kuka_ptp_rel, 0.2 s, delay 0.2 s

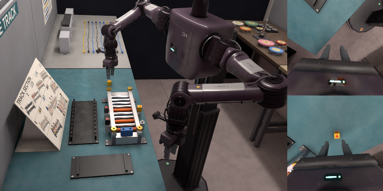R joints 95 98 -119 116 -69 -10 -25, 300 -436 78, -1 1 -100, -75 -66 0, 42. L joints 106 82 -119 122 -77 -5 -120, 354 347 138, 1 0 -100, -94 -34 -1, 33. Torso joints 857. Base. Camera 862 966 898, -43 -73 -53, -89 46 8

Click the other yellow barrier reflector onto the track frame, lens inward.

R: PTP_REL {A1 -0.74, A2 -0.69, A3 -0.68, A4 -0.81, A5 1.48, A6 -0.04, A7 -0.22}
L: PTP_REL {A1 0.03, A2 0.07, A3 0.02, A4 0.15, A5 -0.05, A6 -0.05, A7 0.08}
